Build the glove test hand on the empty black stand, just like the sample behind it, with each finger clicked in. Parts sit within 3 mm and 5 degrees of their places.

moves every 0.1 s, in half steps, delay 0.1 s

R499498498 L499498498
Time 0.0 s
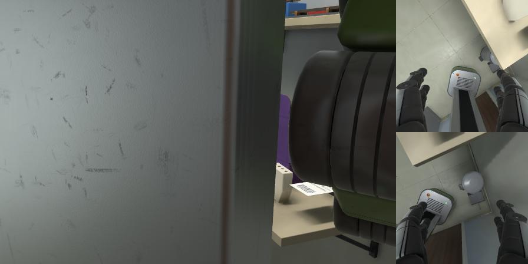C514 R591568413502599511600498501126t518426647i518574647m482574647r482426647e551538347 L502568462509599505596493473126t518574647i518426647m482426647r482574647e465536395

B501502499
B504507496
B509515491
B513523487
B517530483
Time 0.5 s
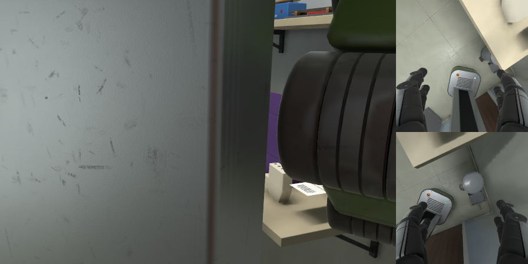C514 R590568414502599511600498499126t518426647i518574647m482574647r482426647e549537349 L502567465509599505596493471126t518574647i518426647m482426647r482574647e463536399

B521536480
B525541477
B528546474
B530551471
B532554469
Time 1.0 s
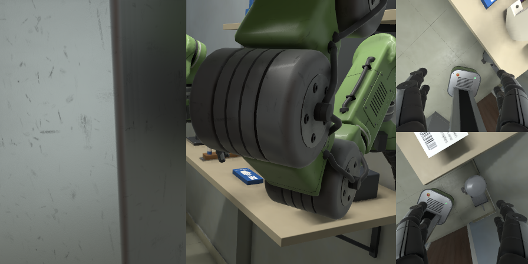C514 R581568429503599510599498490126t518426647i518574647m482574647r482426647e537537366 L499568487509599504593493463126t518574647i518426647m482426647r482574647e455536422

B534556467
B535558466
B536560466
B536559466
B535558467
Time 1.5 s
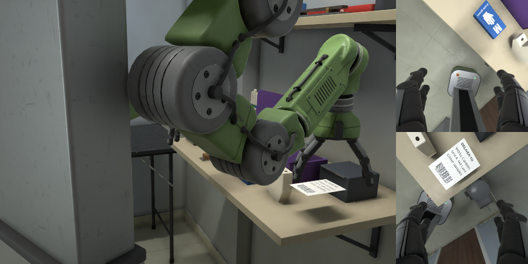C514 R572568450505599510597498477126t518426647i518574647m482574647r482426647e520537392 L498568518510599503587493452126t518574647i518426647m482426647r482574647e446536458

B533556468
B532553469
B529549471
B526545474
B523540478
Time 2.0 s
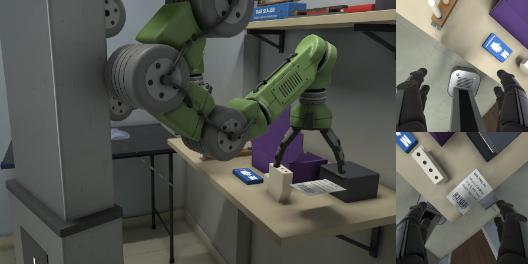C514 R566568470506599509594497466126t518426647i518574647m482574647r482426647e508537419 L500568547510599501581493442126t518574647i518426647m482426647r482574647e442536494

B520534481
B516527484
B512520488
B508513493
B504506497
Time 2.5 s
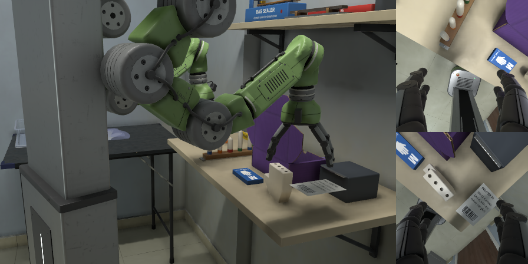C514 R564568481506599508592497460126t518426647i518574647m482574647r482426647e502537435 L503568562510599501577493437126t518574647i518426647m482426647r482574647e442536515

R499500494 L499498494
hold
hold
hold
hold
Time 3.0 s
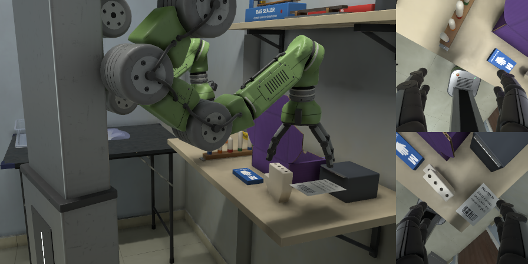C514 R564568480506599509592498460126t518426647i518574647m482574647r482426647e501538437 L503568561510599501577493436126t518574647i518426647m482426647r482574647e442536516

hold
hold
hold
hold
hold
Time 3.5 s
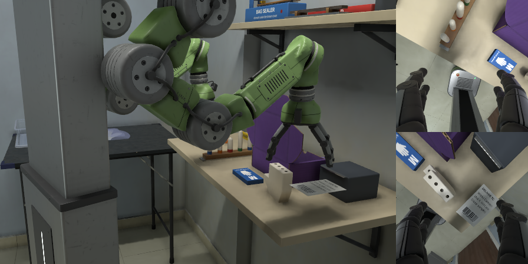C514 R564568481506599509592498460126t518426647i518574647m482574647r482426647e502538437 L503568562510599501577493436126t518574647i518426647m482426647r482574647e442536517

Le503506501
hold
R510498506t500506500i500494500m500494500r500506500e500498500 L492500511500496500500e504510505
R527498518t500512500i500489500m500489500r500511500e527496518 L482498527500490500500e504502507
R531498523497492499500i500489500m500489500r500511500e537498524 L472498547500484500500
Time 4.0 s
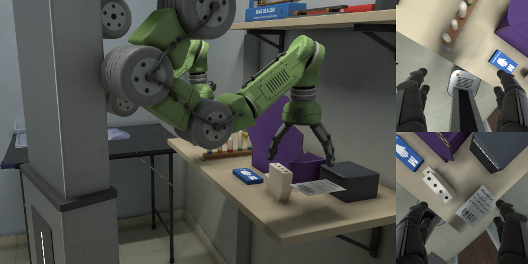C514 R566568482506599509592498460125t518429647i518570647m482570647r482430647e502537438 L502568564510599501578493438126t518574647i518426647m482426647r482574647e443538517

R525496523496480497500t500509499i500489499m500489499r500511499e530498521 L462500563500478500500
R516494519494466496500t500506500i500489500m500489500r500511500e525502519 L455500576500474500500e503498510
R507492514493452495500t500505500i500489500m500489500r500511500e516498514 L448498581502470499500
R507490514492444493500t500506500i500488500m500488500r500512500e510496511 L449496578503470501500
R510492515490442489500t500507500i500489500m500489500r500511500e511498513 L453498572501474502500
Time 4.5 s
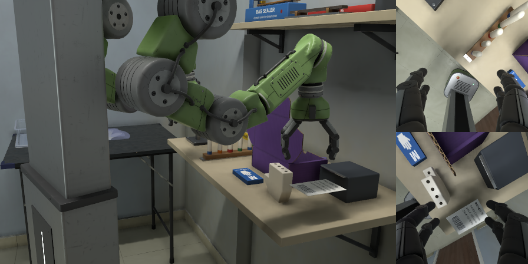C514 R572567488507600505599494490094t518443647i518553647m482553647r482447647e510536443 L491568583510599503591492458126t518574647i518426647m482426647r482574647e444536522

R514494520491442487500t500508500i500496500m500496500r500504500e512504514 L463498561501478502500e506496522
R518494522493442486500t500508500i500495500m500495500r500505500 L473498545503484501500
R521494525495444485500t500508500e509504513 L486498525502492499500
R524496526495444485500t500502500i500491499m500491499r500509499e508504512 L493498508
R526496530497442484500t500515499i500471495m500471495r500529495
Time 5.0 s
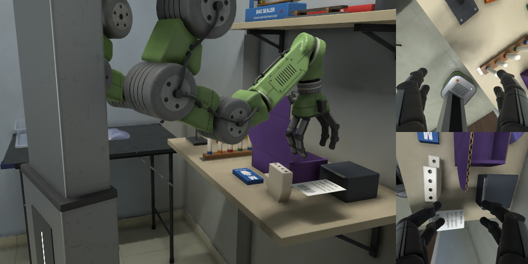C514 R577566494517598504588483544072t518455647i518543647m482543647r482457647e513537447 L484568596509599505596492473126t518574647i518426647m482426647r482574647e445535529

R528496533500442482500t500501500i500501500m500501500r500499500
R529496537502442481500t500501500i500507501m500507501r500493501
R530498539503444483500
R530498543505444484500
R532498547505442484500
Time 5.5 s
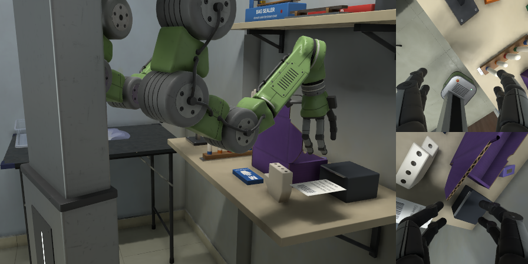C514 R586565505527595517549471582067t518458647i518541647m482541647r482459647e517543451 L484568596509599505596492472126t518574647i518426647m482426647r482574647e445535529

R533500549505442484500
R534502550506442486500
R534504555507442488500
R533506557508442489500
R532508560508442489500
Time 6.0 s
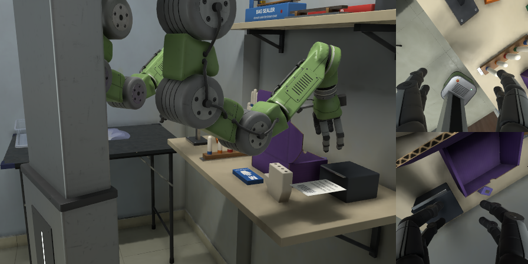C514 R595566521524590537495464593068t518458647i518542647m482542647r482458647e525546456 L484568596509599505596492472126t518574647i518426647m482426647r482574647e445535529

R531510563506440490500
R529514564506440490500
R528518566506442490500
R525524568505442491500
R519530571502442490500
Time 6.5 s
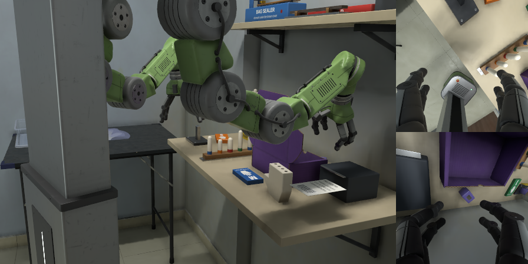C514 R604570540507586550443462573068t518458647i518542647m482542647r482458647e539541464 L484568596509599505596493472126t518574647i518426647m482426647r482574647e445535529

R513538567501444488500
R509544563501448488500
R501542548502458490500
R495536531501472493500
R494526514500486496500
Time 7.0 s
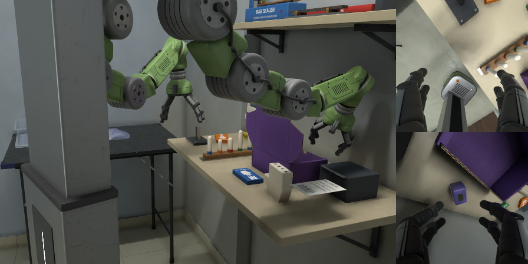C514 R607581556490586550413468538068t518458647i518542647m482542647r482458647e551530476 L484568596509599505596493472126t518574647i518426647m482426647r482574647e445535529

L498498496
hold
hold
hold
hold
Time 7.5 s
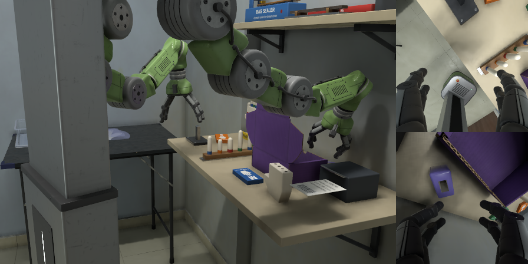C514 R606584558490586550411469535068t518458647i518542647m482542647r482458647e552529478 L484568596509599505596492472126t518574647i518426647m482426647r482574647e445535529

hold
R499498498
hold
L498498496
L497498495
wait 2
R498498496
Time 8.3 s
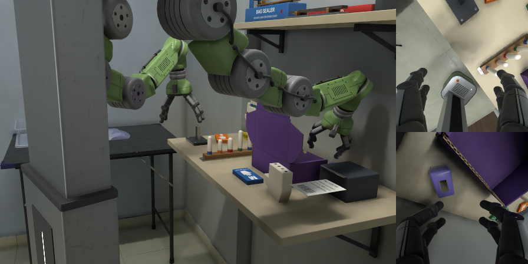C514 R606584558490586550411469535068t518458647i518542647m482542647r482458647e552529478 L484568595509599505596492472126t518574647i518426647m482426647r482574647e445535529

R504498489496498497500t500494500i500506500m500506500r500494500
R510498479490498494500t500488500i500512500m500512500r500488500
R514498469482496491500t500486500i500515500m500514500r500485500 L499498498
R515498459479494488500
R517498458478494486500
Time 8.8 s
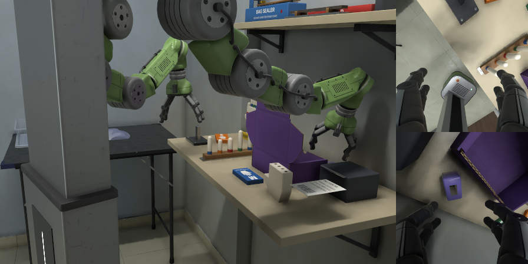C514 R609584552493591541409477535092t518445647i518554647m482554647r482446647e553528478 L484568596509599505596493472126t518574647i518426647m482426647r482574647e445535529

R516500461479496488500
R514500469482496491500
R509498478488498493500
R503498487m500501500
hold
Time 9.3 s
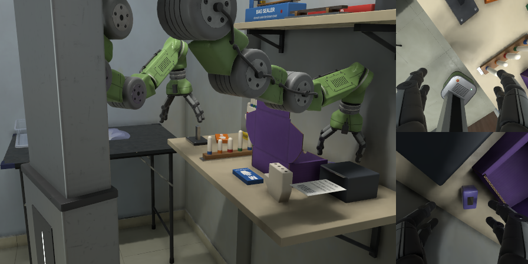C514 R613584544500597526407491535098t518443647i518558647m482557647r482442647e553527479 L484568596509599505596493472126t518574647i518426647m482426647r482574647e445535529

hold
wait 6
R496496495
hold
hold
hold
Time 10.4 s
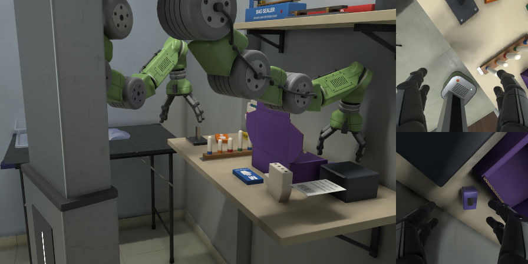C514 R613584543500597526407491535098t518443647i518558647m482557647r482442647e553527478 L484568596509599505596493472126t518574647i518426647m482426647r482574647e445535529

R501518502499498498500
R503538505
R500544504
R498540501500500500500
R499538498
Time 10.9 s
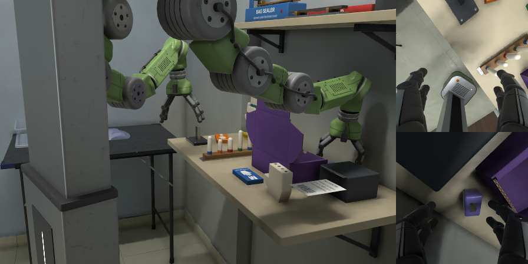C514 R613592545500597525406491534098t518443647i518558647m482557647r482442647e553527480 L484568596509599505596493472126t518574647i518426647m482426647r482574647e445535529

R499532498
R498518496
hold
hold
hold
hold
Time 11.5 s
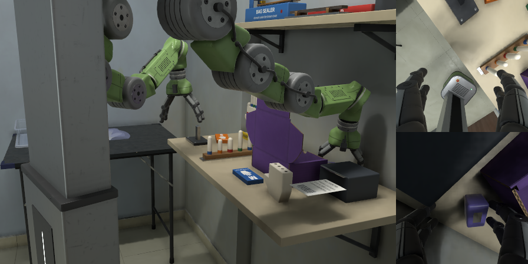C514 R614598545500597525406492534098t518443647i518558647m482557647r482442647e554527480 L484568596509599505596492472126t518574647i518426647m482426647r482574647e445535529

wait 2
R497498499t500505500i500496500m500496500r500504500
R498496501
Ri500496500r500504500
Rt500502500i500496500m500496500r500504500
R498498496i500496500m500496500r500504500
Rt500501500i500496500m500496500r500504500
Rt500502500i500496500m500496500r500504500
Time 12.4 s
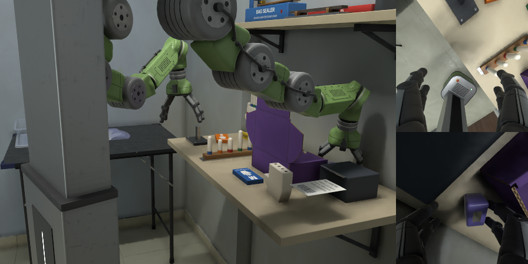C514 R614598545500597525406492534088t518448647i518552647m482552647r482448647e554527480 L484568596509599505596492472126t518574647i518426647m482426647r482574647e445535529

Rt500503500i500496500m500496500r500504500
Rt500503500i500496500m500496500r500504500
Rt500503500i500495500m500496500r500505500
Rt500503500i500495500m500496500r500505500
Rt500503500i500495500m500495500r500505500
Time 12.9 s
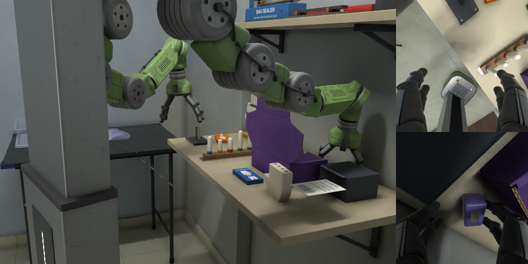C514 R614598545500597525406492534079t518452647i518547647m482547647r482454647e554527480 L484568596509599505596493472126t518574647i518426647m482426647r482574647e445535529

Rt500503500i500495500m500495500r500505500
Rt500503500i500495500m500495500r500505500
Rt500504500i500495500m500495500r500505500
Rt500505500i500495500m500495500r500505500
Rt500505500i500495500m500495500r500505500
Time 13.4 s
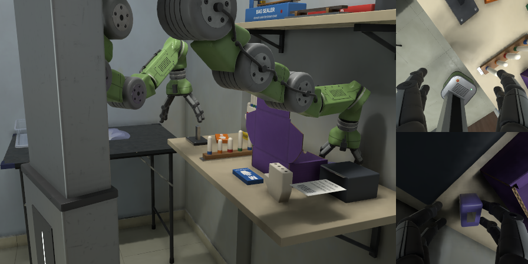C514 R614598545500597525406492534068t518456647i518540647m482540647r482461647e554527480 L484568596509599505596493472126t518574647i518426647m482426647r482574647e445535529

Rt500505500i500495500m500495500r500505500
Rt500505500i500495500m500495500r500505500
Rt500505500i500495500m500495500r500505500
Rt500505500i500495500m500495500r500505500
Rt500505500i500495500m500494500r500505500
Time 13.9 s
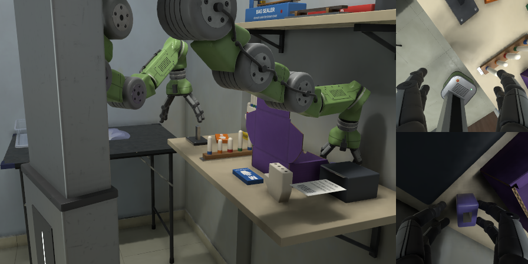C514 R614598545500597525406492534053t518464647i518533647m482533647r482467647e554527480 L484568596509599505596493472126t518574647i518426647m482426647r482574647e445535529

Rt500505500i500494500m500494500r500506500
Rt500505500i500494500m500494500r500506500
Rt500505500i500494500m500494500r500506500
Rt500505500i500494500m500494500r500506500
Rt500505500i500494500m500498500r500501500
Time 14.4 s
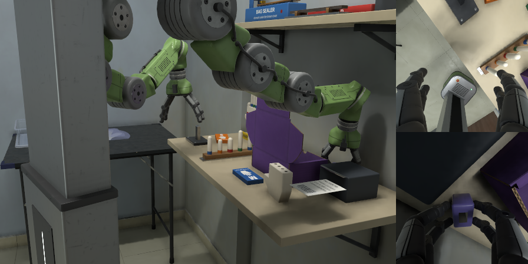C514 R614598545500597525406492534038t518471647i518526647m482526647r482475647e554527480 L484568596509599505596493472126t518574647i518426647m482426647r482574647e445535529

Rt500505500i500499500
Rt500507498i500489496m500489496r500512496
Rt500521492i500468486m500467486r500533486
Rt500533483i500452471m500452471r500548471
Rt500537479i500449465m500449465r500552465
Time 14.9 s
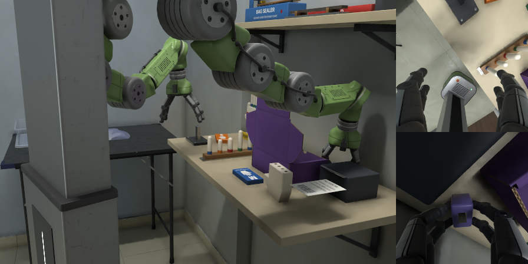C514 R614598545500597525406492534031t518476647i518523647m482523646r482476647e554527480 L484568596509599505596493472126t518574647i518426647m482426647r482574647e445535529

R498486496i500450466m500450466
R498474496t500536480
R496472497
R497476499
R497484499
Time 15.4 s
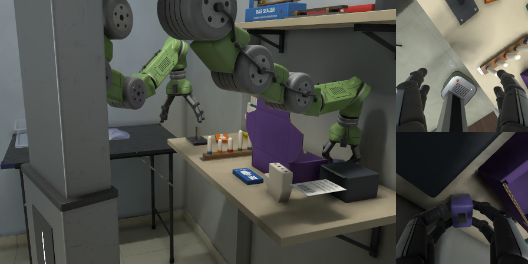C514 R614594545501597525406492534029t518477646i518522646m482522646r482477646e553527480 L484568596509599505596493472126t518574647i518426647m482426647r482574647e445535529

R498494496
hold
hold
hold
R496490502505496497500
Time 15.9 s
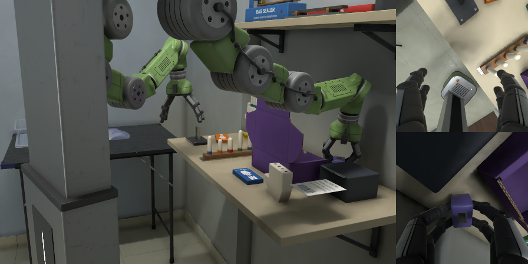C514 R614592545500597525406492534029t518477646i518522646m482522646r482477646e554527480 L484568596509599505596493472126t518574647i518426647m482426647r482574647e445535529

R493482508512492497500
R487472515517488494500
R481464520521482492500
R473458527522478494500
R468456534522476496500
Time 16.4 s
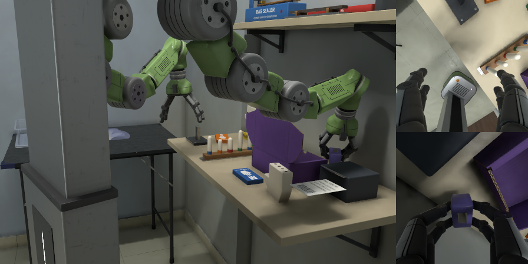C514 R611586550502592539403493522029t518477646i518522646m482522646r482477646e550532477 L484568596509599505596493472126t518574647i518426647m482426647r482574647e445535529

R461454539522474496500
R457452544519472497500
R450454547513470498500
R445454552505468497500
R445462552499466498500
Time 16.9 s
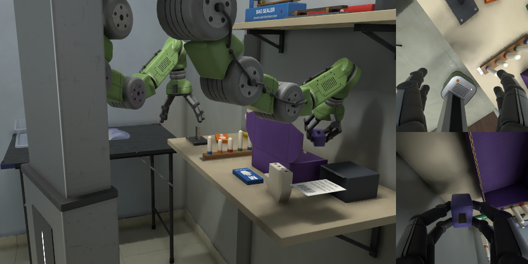C514 R599573562492585552400495494029t518477646i518522646m482522646r482477646e547533478 L484568596509599505596493472126t518574647i518426647m482426647r482574647e445535529

R449464550492468497500
R458470541489472496500
R467476532488476495500
R477484522491480495500
R488486512494486496500
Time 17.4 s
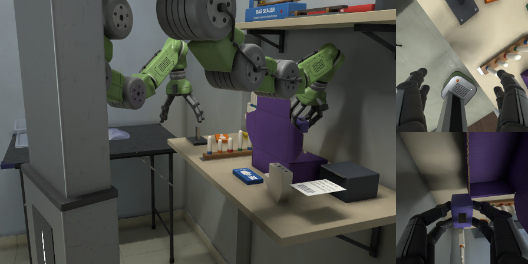C514 R587566575482589541405496468029t518477646i518522646m482522646r482477646e547520490 L484568596509599505596493472126t518574647i518426647m482426647r482574647e445535529

R495492503
hold
R498498496500500500500
hold
hold
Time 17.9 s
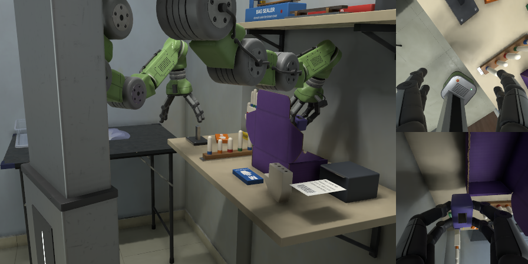C514 R586565576482591538407497464029t518477646i518522646m482522646r482477646e548516493 L484568596509599505596492472126t518574647i518426647m482426647r482574647e445535529

hold
B500504500
B500511500
B499519500
B498526501
B498533501
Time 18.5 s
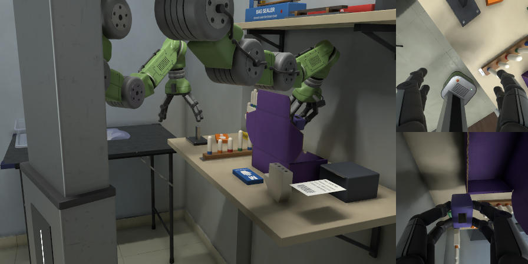C514 R584565578481590539407496464029t518477646i518522646m482522646r482477646e545516496 L482568598509599505596493472126t518574647i518426647m482426647r482574647e442535532

R492496502 B498539501
B498545501
B498549501
B498553501
B497557502
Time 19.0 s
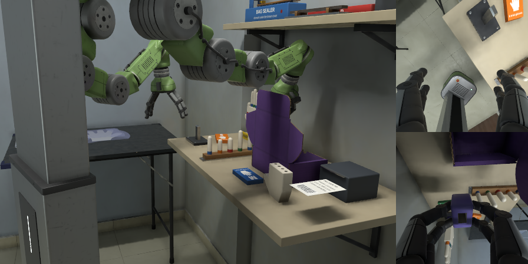C514 R568565596481590538407497463029t518477646i518522646m482522646r482477646e530516513 L465568616509599505596493473126t518574647i518426647m482426647r482574647e427535549

B497559502
B497561501
B497562501
B497561502
L499498498 B497560502
